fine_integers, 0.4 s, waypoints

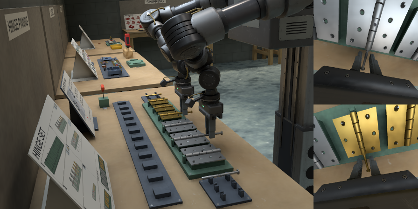R 333 -173 37, 1 0 -100, 6 -100 0, 22. L 301 90 37, 0 0 -100, 6 -100 0, 22. Base. Camera 652 1135 514, -14 -94 -31, -98 17 -6
33260,-17333,3687,-31378,-986,-106,2228,30138,8957,3675,-31395,-903,11,2180,0,0,0

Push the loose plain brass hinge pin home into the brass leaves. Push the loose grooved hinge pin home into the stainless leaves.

27951,-17680,3591,-31376,-997,-42,2228,23823,8542,3641,-31394,-900,10,2180,-7,0,-1
